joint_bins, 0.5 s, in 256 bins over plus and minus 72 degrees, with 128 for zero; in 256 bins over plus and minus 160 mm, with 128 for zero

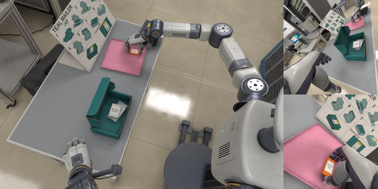R joints 74 65 -79 76 81 -47 5, 644 -456 18, 0 0 -100, 99 13 0, 60, tips 15 8 124, 21 81 125, 4 84 125, -12 84 121, -28 87 109. L joints 80 49 -54 90 90 -76 -10, 613 213 225, 7 -8 -99, -66 74 -11, 86, tips 15 4 124, 21 -98 125, 4 -97 125, -12 -98 121, -28 -98 106. Torso joints 587. Base. Camera 435 288 994, 7 -44 -89, -95 -30 7

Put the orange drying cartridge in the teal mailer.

128 128 128 128 128 128 128 146 128 130 128 128 128 129 128 127 128 128 123 128 128 123 128 128 128 128 128 128 128 128 228 128 128 128 128 128 128 128 128 128 128 128 128 128 128 128 128 128 128 128
